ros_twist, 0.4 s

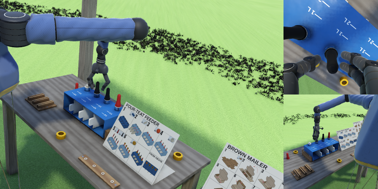R 721 -362 222, 1 3 -100, -11 99 3, 48, tips 0 -36 177, 15 34 178, -15 34 178. Base. Camera -1003 -1114 1093, 88 22 -43, 31 -94 14

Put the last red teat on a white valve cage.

twist: {linear: {x: 0.038, y: 0.049, z: 0.145}, angular: {x: 0.00, y: 0.00, z: 0.00}}
gripper: {position: 0.048}
thumb: {thumb_x: 0.000, thumb_y: 0.000, thumb_z: 0.000}
index: {index_x: 0.000, index_y: 0.000, index_z: 0.000}
middle: {middle_x: 0.000, middle_y: 0.000, middle_z: 0.000}
cmd_vel: {linear: {x: 0.000, y: 0.000}, angular: {z: 0.000}}
